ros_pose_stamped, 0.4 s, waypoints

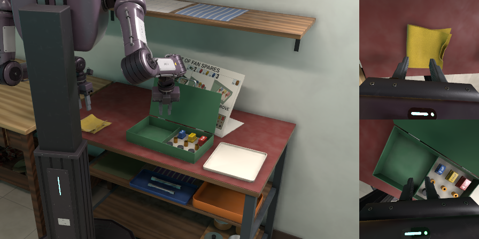R 201 -340 932, 25 5 -97, 20 -98 0, 24. L 307 54 871, -5 -11 -99, -39 -91 12, 46. Base. Camera -1325 -545 1702, 88 8 -46, 11 -99 3
right_pose: {position: {x: 0.2011, y: -0.3398, z: 0.9318}, orientation: {x: -0.987, y: -0.100, z: -0.127, w: 0.014}}
right_gripper: {position: 0.0243}
left_pose: {position: {x: 0.3075, y: 0.0539, z: 0.8706}, orientation: {x: 0.978, y: -0.199, z: -0.013, w: 0.059}}
left_gripper: {position: 0.0456}
base: {forward: 0.0000, left: 0.0000, turn_left: 0.000}

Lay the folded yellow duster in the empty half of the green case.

right_pose: {position: {x: 0.2013, y: -0.3400, z: 0.9317}, orientation: {x: -0.987, y: -0.100, z: -0.127, w: 0.014}}
left_pose: {position: {x: 0.3115, y: 0.0655, z: 0.8707}, orientation: {x: 0.978, y: -0.199, z: -0.015, w: 0.069}}
